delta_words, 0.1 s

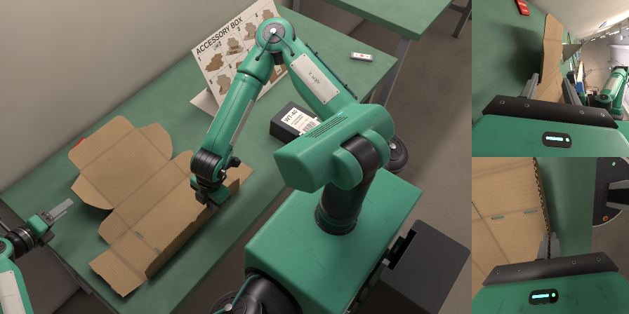R -76 1108 648, -1 100 1, 77 1 -64, 3. L -472 1027 594, 46 32 83, 57 -82 0, 50. Base. Camera 2017, 0 80 60, 100 0 0

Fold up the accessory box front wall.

R down 1 tipaway 0 close 3 L down 2 away 2 tipaway 0 close 4 B500500500
